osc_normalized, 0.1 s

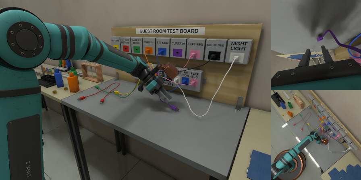R 727 163 70, 40 -60 -69, 80 60 -5, 38. Camera 208 -393 446, 47 79 -39, 85 -53 -5

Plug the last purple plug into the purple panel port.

[0.045, -0.010, -0.035, -0.016, 0.052, -0.006, 0.31]
